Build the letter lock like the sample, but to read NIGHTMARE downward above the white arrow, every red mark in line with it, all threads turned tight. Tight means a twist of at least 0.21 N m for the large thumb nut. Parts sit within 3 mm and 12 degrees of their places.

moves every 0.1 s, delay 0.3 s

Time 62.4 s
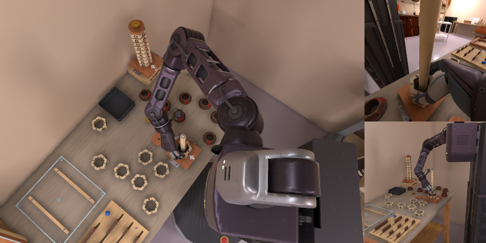C571 R505747311558582493488501401053t513506604i520572606m505572605r491536547l482535543e509663370

R500501499t500497500i500503500m500503500
Rt500495500i500505500m500505500
Rt500493500i500507500m500506500r500500503l500499503
R500499499t500496500i500504500r500499503
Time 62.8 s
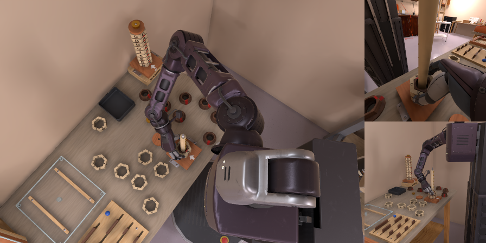C571 R505750311558581493487501401056t512505604i520573606m505574605r491536547l482535543e508665369

Rr500498506l501498505
R498498500r500499503l500500503
R489491501r500500503l500500502
R480484505499502501500r500500502l500500501
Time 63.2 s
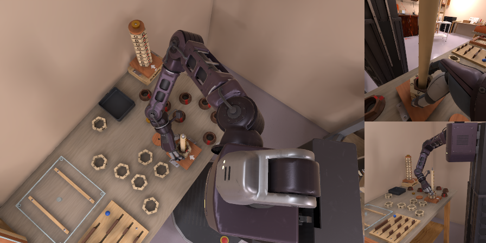C571 R505750311558581493487501401069t512498604i520580606m505580605r491535550l481534545e508665369

R478482519499506501500
R483485534500510500500t500505500i500497500m500495500r500499502l501499502
R493493546500514500500
R501500550500517500500t500505500i500497500m500495500r500500501
